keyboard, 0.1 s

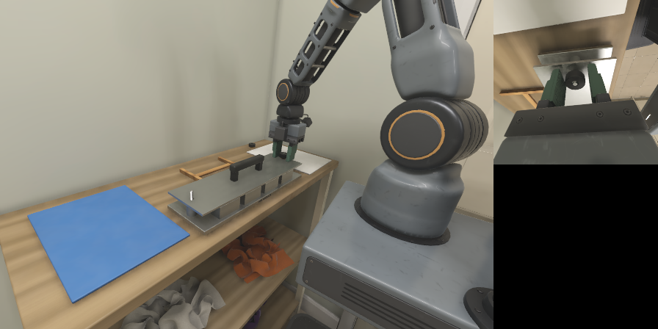R 134 240 676, 0 100 0, 80 0 -60, 37. Base. Camera 1164, 3 38 92, 100 -7 0

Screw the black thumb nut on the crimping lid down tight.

> q12
